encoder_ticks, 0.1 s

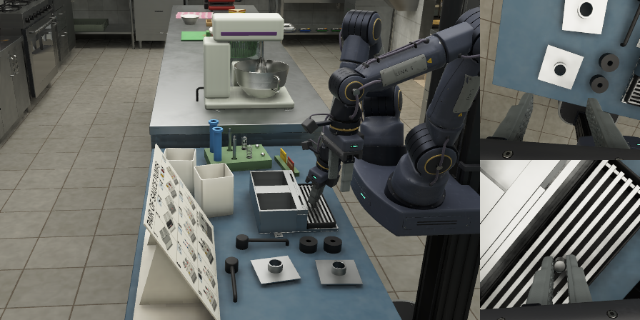R joints -60 55 -13 120 -39 29 130, 312 10 41, 19 -19 -96, -71 -71 0, 13. L joints -1 -2 -14 108 -21 71 4, 341 353 270, 0 0 -100, 18 -98 0, 58. Torso joints 529. Base. Camera 668 1473 820, -8 -91 -40, -100 8 1
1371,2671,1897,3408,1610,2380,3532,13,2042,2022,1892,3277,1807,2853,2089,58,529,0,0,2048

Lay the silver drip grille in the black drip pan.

1372,2672,1897,3407,1610,2381,3531,26,2042,2022,1892,3276,1807,2853,2088,58,529,0,0,2048
